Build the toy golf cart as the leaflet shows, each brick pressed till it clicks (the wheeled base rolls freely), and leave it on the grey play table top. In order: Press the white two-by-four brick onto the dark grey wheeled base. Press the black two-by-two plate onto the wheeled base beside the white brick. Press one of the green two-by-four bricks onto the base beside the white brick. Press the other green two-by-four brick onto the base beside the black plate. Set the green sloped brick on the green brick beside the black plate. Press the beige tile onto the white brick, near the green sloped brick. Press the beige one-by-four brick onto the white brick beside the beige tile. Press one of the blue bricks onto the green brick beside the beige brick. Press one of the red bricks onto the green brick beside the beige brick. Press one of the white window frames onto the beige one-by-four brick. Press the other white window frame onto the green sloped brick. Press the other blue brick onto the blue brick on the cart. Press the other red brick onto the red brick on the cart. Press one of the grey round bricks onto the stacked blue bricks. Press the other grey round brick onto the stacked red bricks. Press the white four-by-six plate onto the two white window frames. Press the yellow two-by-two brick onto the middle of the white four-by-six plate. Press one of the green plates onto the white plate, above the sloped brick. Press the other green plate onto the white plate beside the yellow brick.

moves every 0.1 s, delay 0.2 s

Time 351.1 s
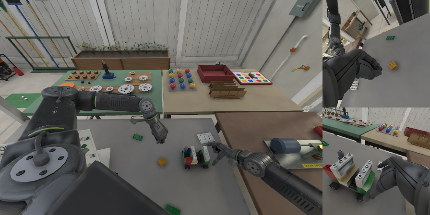C546 R571645304450587504507500600061t512490603i512589604m505537562r492534555l482533550e616584212 L505630319500600500441500581000t513465604i520458605m505458605r492466551l482466547e423565328 E534545

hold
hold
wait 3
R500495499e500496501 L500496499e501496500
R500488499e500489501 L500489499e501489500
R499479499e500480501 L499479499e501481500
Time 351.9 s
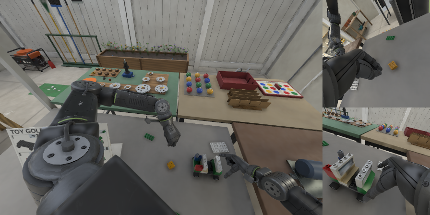C546 R576645299451587507514500599061t512490603i512589604m505537562r492534555l482533550e615585204 L511630318500600500447500585000t513465604i520458605m505458605r492466551l482466547e430565333 E538545

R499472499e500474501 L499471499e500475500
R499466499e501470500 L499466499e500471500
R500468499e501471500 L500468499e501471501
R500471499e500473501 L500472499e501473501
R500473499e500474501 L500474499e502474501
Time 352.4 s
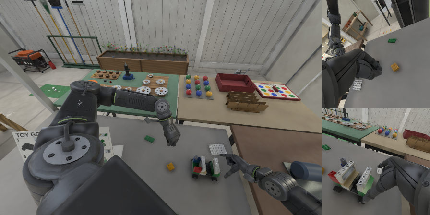C546 R576643299451587507514500599061t512490603i512589604m505537562r492534555l482533550e615584204 L511629319500600500447500584000t513465604i520458605m505458605r492466551l482466547e430565333 E538545

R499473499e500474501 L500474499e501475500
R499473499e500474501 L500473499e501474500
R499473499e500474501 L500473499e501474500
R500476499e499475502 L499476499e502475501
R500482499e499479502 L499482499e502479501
